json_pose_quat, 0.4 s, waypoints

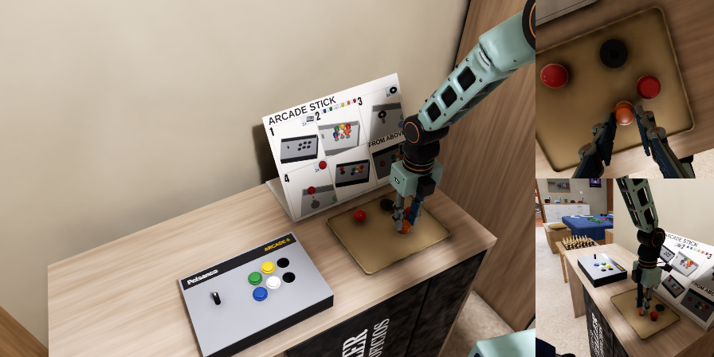R 476 76 52, -1 0 -100, 16 -99 0, 30. Base. Camera -114 461 817, 74 -6 -67, -17 -98 -10
{"arm": {"position": [0.476, 0.076, 0.052], "rotation": [0.001, -0.997, -0.081, 0.004], "gripper": 0.030}, "base": [0.000, 0.000, 0.000]}

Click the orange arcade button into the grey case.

{"arm": {"position": [0.476, 0.076, 0.050], "rotation": [-0.001, -0.996, -0.084, 0.002], "gripper": 0.014}}
